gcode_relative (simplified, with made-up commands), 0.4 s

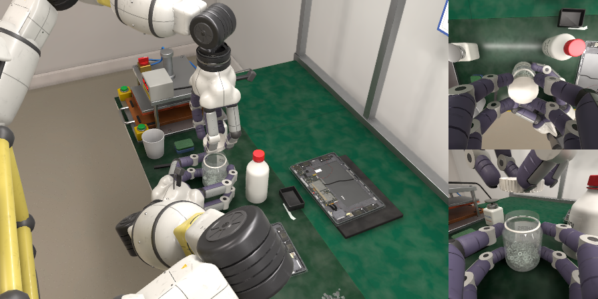R 663 262 48, 82 55 -18, 56 -83 0, 70, tips 29 -48 234, 29 47 234, -29 46 234, -29 -50 234. L 667 267 177, 0 1 -100, -4 -100 0, 41, tips 30 34 233, 29 -33 233, -29 -32 233, -29 32 233. Camera 316 -658 998, 29 70 -66, 92 -38 0

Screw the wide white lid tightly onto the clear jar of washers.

T1 G91 G1 X0.0 Y0.0 Z0.0 A0.0 B0.0 C0.0 S54.7
T2 G91 G1 X-1.2 Y-1.0 Z-29.2 A0.0 B0.0 C0.0 S26.1
